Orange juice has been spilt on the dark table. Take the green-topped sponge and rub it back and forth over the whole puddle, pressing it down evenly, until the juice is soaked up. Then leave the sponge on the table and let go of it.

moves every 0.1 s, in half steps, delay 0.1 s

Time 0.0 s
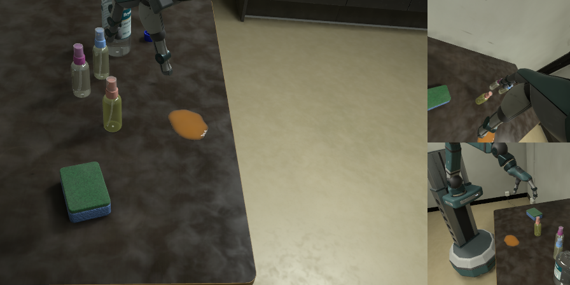C543 R481599404500600500424500565096t515488623i521606624m504606625e572524333

hold
R500502498500502502500
R499502494501504506500
R498508486502508514500
R496516477500514522500
R495526469497518528500
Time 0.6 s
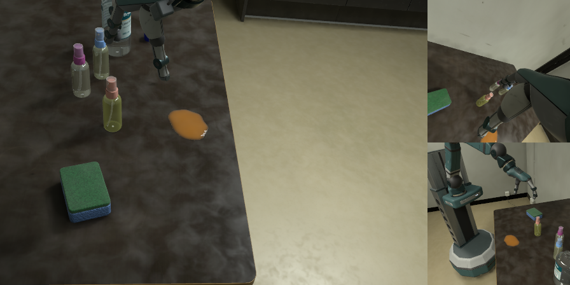C543 R481601401490600500428493569096t515488623i521606624m504606625e574523330

R494534464491522529500
R495540461487522528500
R495546461481522525500
R493552460478522521500
R491558460477522518500
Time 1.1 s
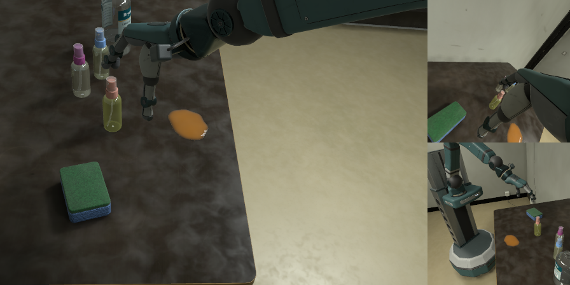C543 R478611391467594492446488583096t515488623i521606624m504606625e575522328

R487564457475520516500
R483568455472520511500
R481560458477514506500
R483546471486506500500
R489524482492502499500
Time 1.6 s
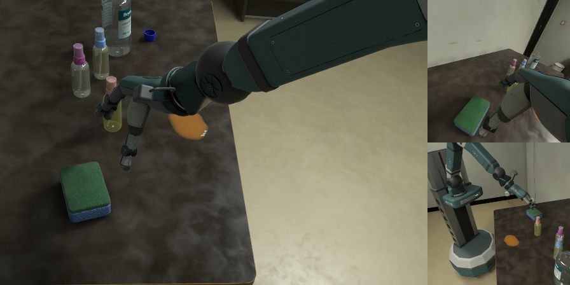C543 R474626381458588479458501591096t515488623i521606624m504606625e568525329

R493510493
hold
R500500500
hold
R498504498
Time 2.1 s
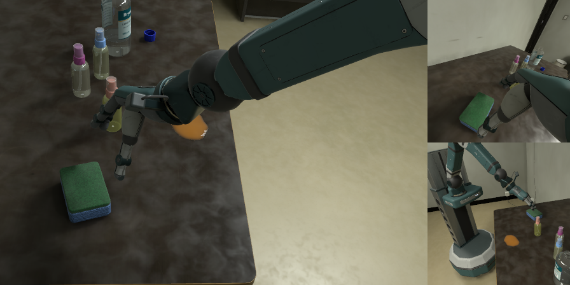C543 R473628379458588478459503591096t515488623i521606624m504606625e567525330

R494512497500498500500
R485528493500496500500
R475546490500496500500
R472554487500494500500
R472554487
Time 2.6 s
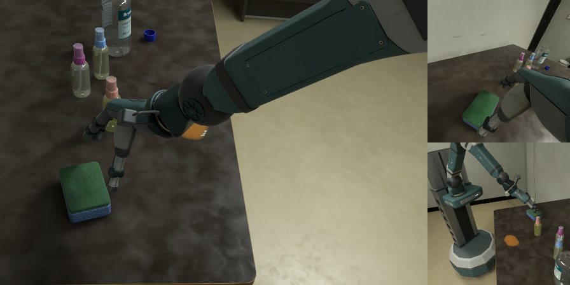C543 R469636377459588477456503590096t515488623i521606624m504606625e561530332

R477546490500496500500
R481540493
R485530493500498500500
R489524494500498500500
R492514497
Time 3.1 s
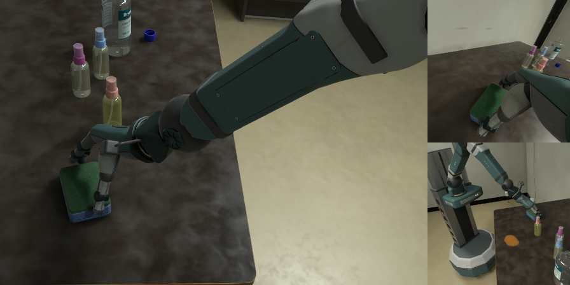C543 R465645375460588476454504589096t515488623i521606624m504606625e554535334

R496506499
hold
Rt500501500i500499500m500499500
Rt500512501i500488501m500488500
Rt500511501i500487501
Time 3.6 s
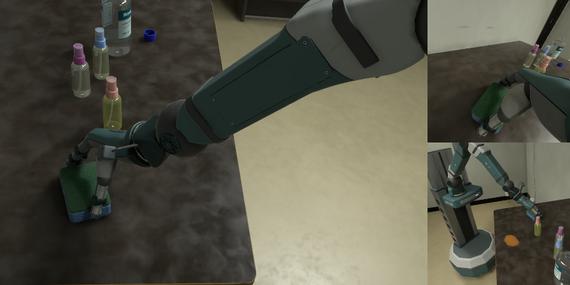C543 R464646375460588476454503588096t515491624i521602625m504604625e554536334

Rt500514501i500487501m500488500
Rt500503500i500499500m500499500
Rt500509501i500496501m500498500
Rt500514501i500492501m500496500
Rt500517501i500489501m500494500
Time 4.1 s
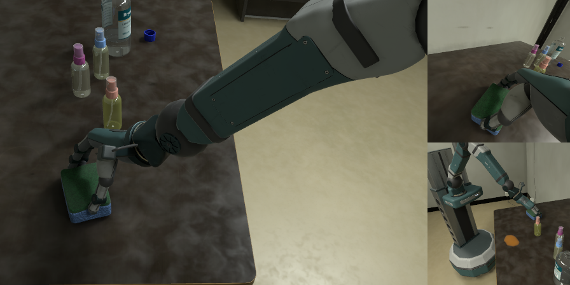C543 R464646375460588476454503588078t515501625i521593626m504595625e554536334

hold
Rt500512500i500493500m500495500
Ri499493500m500495500
Rt500510500m500495500
Rt500510499i500493499m500495499
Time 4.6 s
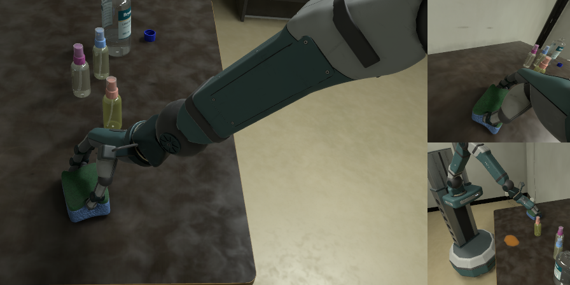C543 R464646375460588476454503588065t516509625i521587626m504591625e554536334

Rt500510499
R506492503i500494499m500495499
R513476508500502500500t499507499m500495500
R535466520500506500500t499505499
R561462533500512500500t499503499
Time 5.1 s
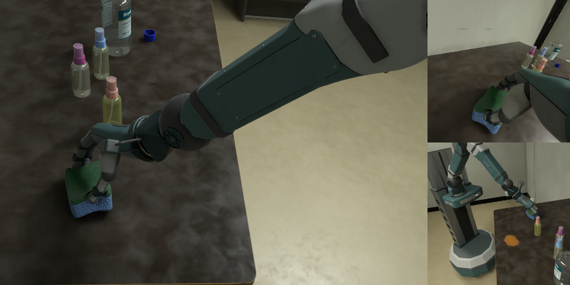C543 R466643376460588476455503589059t516512624i521584625m504588625e555534334

R582468544500516500500t500503500i500497500m500496500
R591478550500518500500t500503500i500498500m500497500
R594490553500520500500t500503500
R596496555500520500500t500503500i500499500
R598502555500520498500
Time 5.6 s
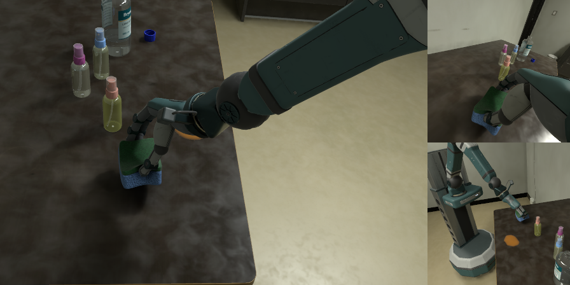C543 R489637390456588483470503595061t515509624i521583625m504587625e570526334

R596506555500520498500t500503500
R596514555500522500500m500498500
R596522553500522500500
R583532547500520500500
R565542537500514498500
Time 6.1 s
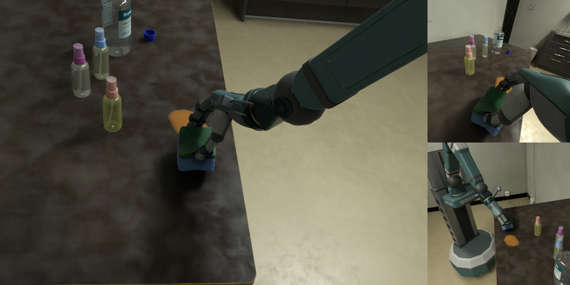C543 R512641403453588492488503599063t515508624i521584625m504587625e577525339

R542542526500510498500t500504500
R524536514
R511524506i500498500
R506514503
hold
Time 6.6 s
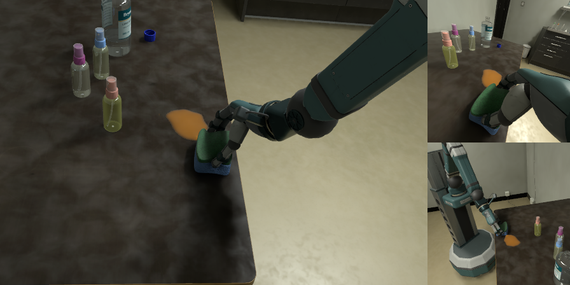C543 R518648406453588494493503600067t517504624i521586625m505587625e575528344

hold
R500504502
R492504513
R481504525
R471504538
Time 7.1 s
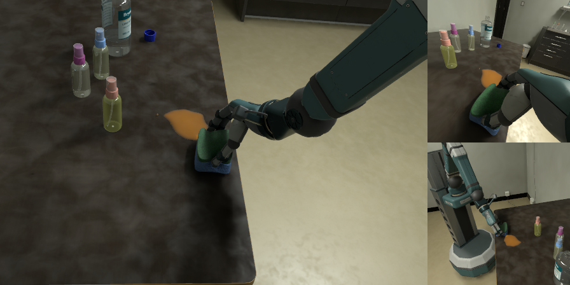C543 R517648409454588494493503600068t516504624i521586625m504587625e575529345

R466504545
R465502551
R466504555500502500500
R466504559
R465502563
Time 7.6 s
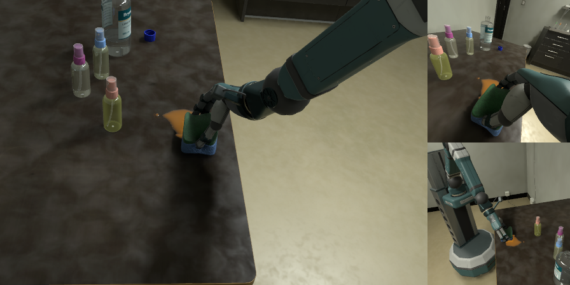C543 R508648421454588494494504600068t516504624i521586625m504587625e570534351

R465502563
R467504561502502500500
R467504553
R464504545500500500500
R462504534500498500500
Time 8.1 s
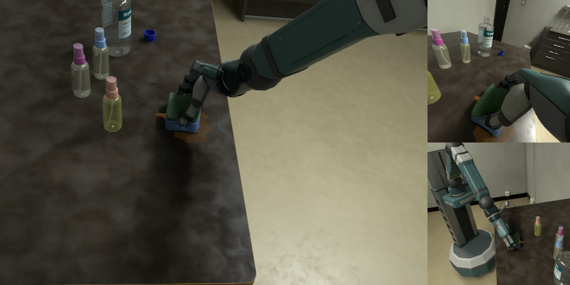C543 R500648435454588494494503600068t516504624i521586625m504587625e566542358

R465504516
R479504478502494500500
R496502438502492500500
R517502412
R535504404500496500500
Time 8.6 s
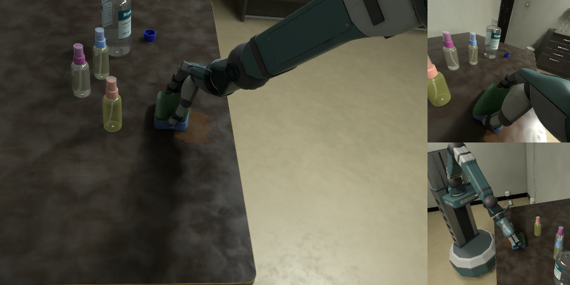C543 R497648428454588493490502599067t515505624i521586625m504588625e566540354

R543504412498496500500
R540504432
R517504485498502500500
R489504539498504500500
R468506578498504500500
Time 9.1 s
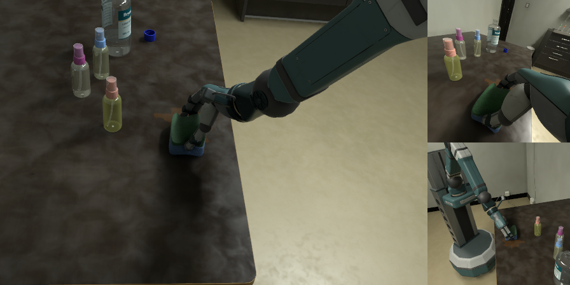C543 R504648419453588493491503600068t516504624i521586625m504587625e569535350

R462504593500504500500
R474504595500506500500
R494504584500508500500
R526504535500506500500
R554502481502506500500
